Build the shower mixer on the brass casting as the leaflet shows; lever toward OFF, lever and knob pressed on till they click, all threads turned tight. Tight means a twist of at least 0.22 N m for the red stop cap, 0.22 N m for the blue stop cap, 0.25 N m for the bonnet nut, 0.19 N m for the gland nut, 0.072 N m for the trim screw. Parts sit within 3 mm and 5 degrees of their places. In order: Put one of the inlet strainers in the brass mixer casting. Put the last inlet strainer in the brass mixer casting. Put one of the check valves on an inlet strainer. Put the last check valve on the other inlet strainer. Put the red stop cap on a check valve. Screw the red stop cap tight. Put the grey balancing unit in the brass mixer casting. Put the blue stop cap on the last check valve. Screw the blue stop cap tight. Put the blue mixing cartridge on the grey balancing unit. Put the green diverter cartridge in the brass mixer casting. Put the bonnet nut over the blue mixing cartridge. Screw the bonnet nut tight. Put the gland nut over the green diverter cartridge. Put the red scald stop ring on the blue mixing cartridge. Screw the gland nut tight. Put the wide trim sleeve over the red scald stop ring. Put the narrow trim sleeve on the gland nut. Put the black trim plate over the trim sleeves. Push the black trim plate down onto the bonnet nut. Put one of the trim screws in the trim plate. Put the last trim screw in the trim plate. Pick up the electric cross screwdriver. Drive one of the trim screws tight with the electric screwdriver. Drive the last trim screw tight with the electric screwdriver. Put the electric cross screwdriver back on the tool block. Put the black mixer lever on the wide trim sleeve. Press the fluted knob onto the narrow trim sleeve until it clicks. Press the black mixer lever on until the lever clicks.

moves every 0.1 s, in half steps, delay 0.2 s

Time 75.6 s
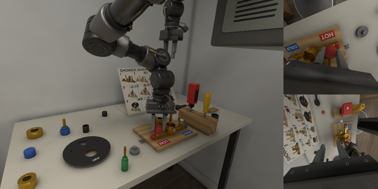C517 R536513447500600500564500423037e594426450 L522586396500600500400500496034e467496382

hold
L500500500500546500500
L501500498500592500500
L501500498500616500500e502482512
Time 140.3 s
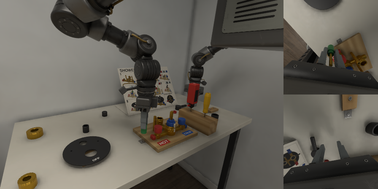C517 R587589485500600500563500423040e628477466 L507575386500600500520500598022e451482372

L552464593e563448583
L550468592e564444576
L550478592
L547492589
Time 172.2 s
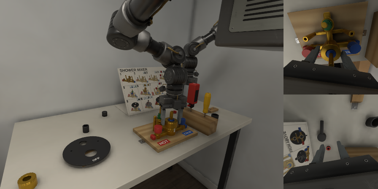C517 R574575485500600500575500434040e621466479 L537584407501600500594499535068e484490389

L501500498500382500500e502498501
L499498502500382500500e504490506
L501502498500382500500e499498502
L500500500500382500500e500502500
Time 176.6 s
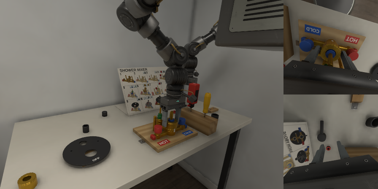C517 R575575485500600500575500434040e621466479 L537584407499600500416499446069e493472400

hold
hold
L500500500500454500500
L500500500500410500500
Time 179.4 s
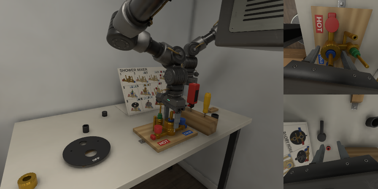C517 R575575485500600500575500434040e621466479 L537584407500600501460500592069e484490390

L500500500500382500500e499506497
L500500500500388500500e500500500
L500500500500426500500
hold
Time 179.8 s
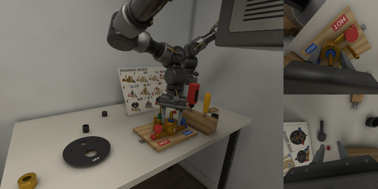C517 R575575485500600500575500434040e621466479 L537584407500600500403499524060e485491389

L500500500500494500494
hold
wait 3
L500500500500544500500e501486507
L500500500500590500500
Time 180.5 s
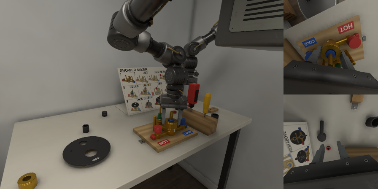C517 R575575485500600500575500434040e621466479 L537584407499600500400499501060e485490390

L500500500500618500500
L500500500500620500500e506472516
L500500500500620500500
L500500500500620500500e511464520
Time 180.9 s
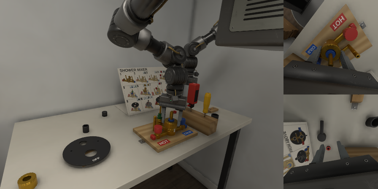C517 R575575485500600500575500434040e621466479 L537584407500600500412500548060e485487391

L500500500500618500500
L500500500500620500500
L500500500500618500500
L500500500500620500500
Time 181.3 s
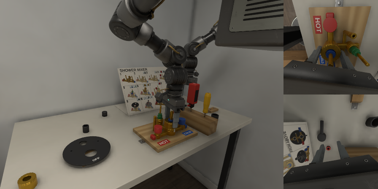C517 R575575485500600500575500434040e621466479 L537584407500600501476500597060e487481395

L500500500500620500500e510488508
L500500500500620500500e501506498
L501500498500620500500
L501500498502620501500e501506498
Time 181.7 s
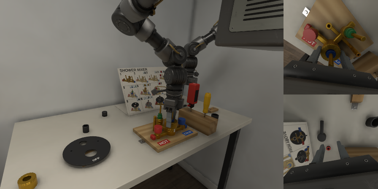C517 R575575485500600500575500434040e621466479 L537584407501600500554500584060e489477397

L499500497502618501500
L499500497500620500500e499506497
L499500497500620500500
L499500497500618500500e501506498
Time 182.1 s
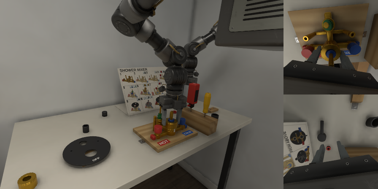C517 R575575485500600500575500434040e621466479 L537584407501600500598499518060e489477397

L498500499500620500500
L498500499500620500500e500502500
L498500499500622500500e504500502
L502500501501462498500e496500498
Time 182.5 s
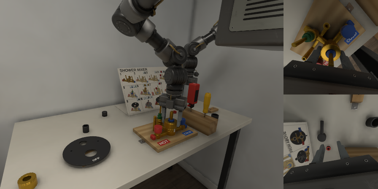C517 R575575485500600500575500434040e621466479 L537584407500600500581499441060e489477397

hold
hold
hold
hold
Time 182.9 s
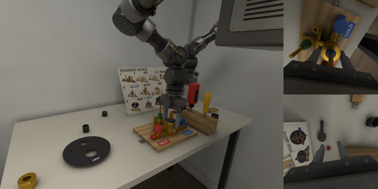C517 R574575485500600500575500434040e621466479 L537584407500600500564500424059e490477397

L500498500500498500510
L500498500500498500509
hold
hold
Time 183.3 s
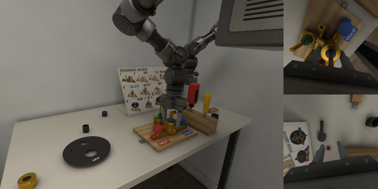C517 R574575485500600500575500434040e621466479 L537584407500600500578500437059e490477397

L501490498
L501472498
L488450493500498500500
L465434479500492500500
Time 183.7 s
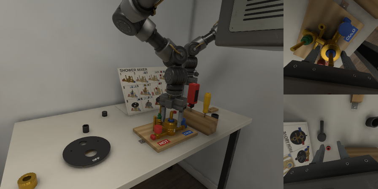C517 R575575485500600500575500434040e621466479 L537584407500600500578500438068e490476397

L436438460498488499500
L416462446498484499500
L402488440500482500497
L397504435500480500500
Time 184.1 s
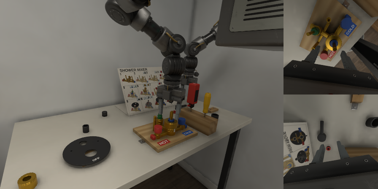C517 R575575485500600500575500434040e621466479 L531572403500600500581500441068e482467395

L397510435500480500500e403518401
L401512435498480499500e408520392
L401512437499480502500e412520383
L401512437499482502500
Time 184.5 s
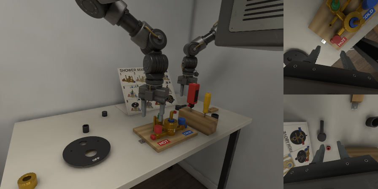C517 R574575485500600500575500434040e621466479 L512571391501600500588499452065e462467379

L399512436500482500497
L399512436500482500500
L399512436500480500500e451502367
L399512436500480500500e464510364
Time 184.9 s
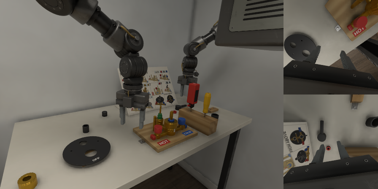C517 R574575485500600500575500434040e621466479 L492574378500600500593499464062e447469355

L401510437500480500500
L399510436499480502500
L401510437499480502497
L401512437500480500497
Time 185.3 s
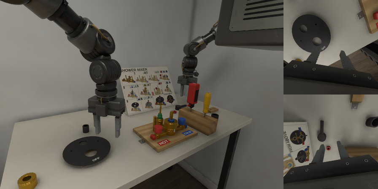C517 R574575485500600500575500434040e621466479 L472576365501600500597499477062e439470329

L402512438500482500500
L401512437500482500500
L401512437500482500500
L400510439502480501500
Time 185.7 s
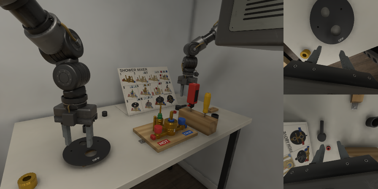C517 R574575485500600500575500434040e621466479 L452578353501600499600499491059e437468310

L405514441501482503500
L419526449499484502500
L442534463499488502500
L470534483
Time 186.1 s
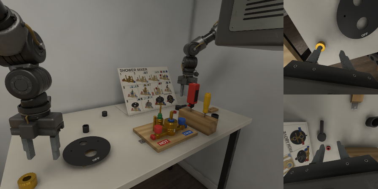C517 R574575485500600500575500434040e621466479 L432581340501600500600499504059e439467298

L491526496
L500512500500500500500
L502502501
hold
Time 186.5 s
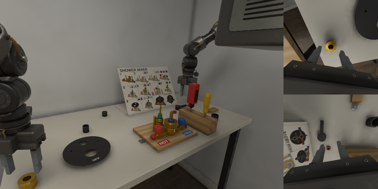C517 R574575485500600500575500434040e621466479 L424588335500600500600500509059e439470299

hold
L499512502
L498526504
L499538502
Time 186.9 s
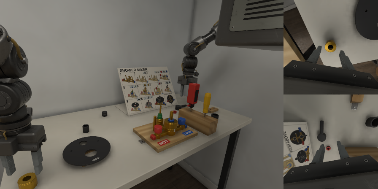C517 R575575485500600500575500434040e621466479 L424588335500600500600500509059e439470299

L500540500
L502534501
L500524500
L500512500
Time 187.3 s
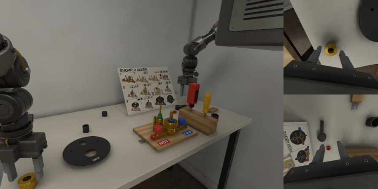C517 R574575485500600500575500434040e621466479 L424593336501600500600500509059e439474303

hold
hold
L500500500500500500479
hold
hold
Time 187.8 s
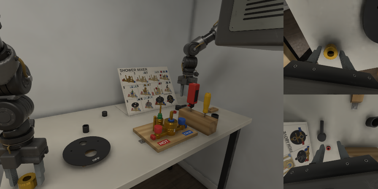C517 R574575485500600500575500434040e621466479 L424598336500600500600500509059e440477304

hold
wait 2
L501498498500500500494
hold
L500500500
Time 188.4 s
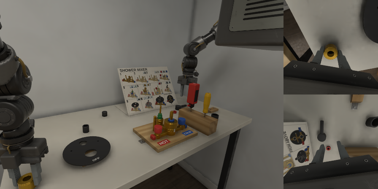C517 R574575485500600500575500434040e621466479 L424598336501600500600499509042e440477304

hold
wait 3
R485506494 L505480504500496500500
R469516485 L513462510500490500500
R444530472 L538452533500472500500
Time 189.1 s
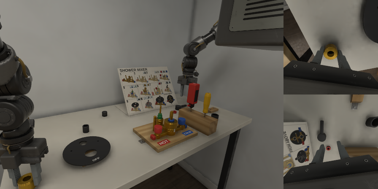C517 R574575485500600500575500434040e621466479 L424598336501600500600499509042e440477304

R430540466500498500500 L566456556500452500500e495480507
R431548469 L583462571500440500500e495492528
R448550478 L588468574500438500500e495498537
R473544487 L590470574501436498500
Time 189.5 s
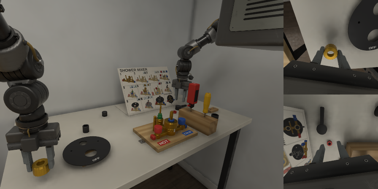C517 R563581479500600500575500434040e612471476 L433589343500600500595500532042e439473303

R493530497 L588470574501436498500
R502516501 L590468574498434499500
L590468574498434499500
L588470574500434500500
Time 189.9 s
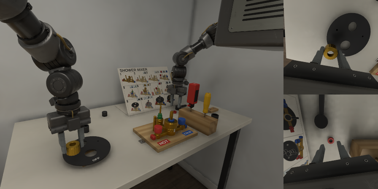C517 R558589477500600500575500434040e604478472 L450583358500600501573499569042e438473311

R500500500 L587470573500436500500e511510587
L588470574500434500500e516506598
L588468574500434500500e520504602
L588470574500434500500e527506602
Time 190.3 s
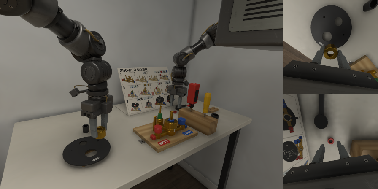C517 R558589477500600500576500434040e604479471 L468577373500600500536500593042e439476326

L588470574500436500500
L588470574501434498500e543492611
L588468574501434498500e549476616
L587468573500436500500e557462619
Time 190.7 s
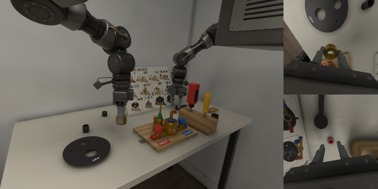C517 R558589477500600500576500434040e604479471 L486571388500600501492499600042e445477347

L587470573498436499500e564466611
L588470574498436499500e571462605
L588468574501434498500e576468594
L587468573500436500500e582458590
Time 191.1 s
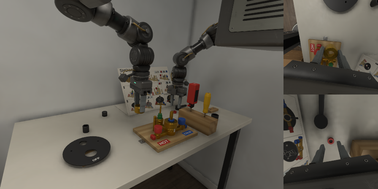C517 R558589477500600500576500434040e604479471 L503565403500600500450500586042e455471370

L586472570500436500500e584468580
L576488562502444501500
L563506552503454499500
L537520531501472498500
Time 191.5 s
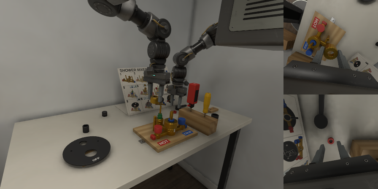C517 R558590477500600500576500434040e604479471 L520559417500600500418500557042e472464388

L512524512500488500500
L498518499
hold
L501500498
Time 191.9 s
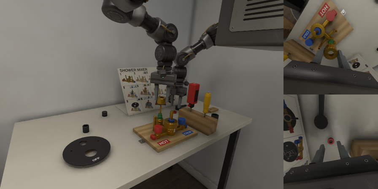C517 R558590477500600500576500434040e604479471 L527562422500600500409500542042e480468394

hold
hold
L500500500
R498502499 L500502500
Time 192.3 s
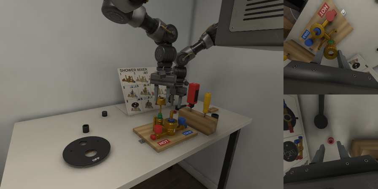C517 R558589477500600500576500434040e604479471 L527563422499600500409499542042e480468394

R498512499 L500512500
R499524497 L501526498
R501536498 L501542498
R500540500 L500550500
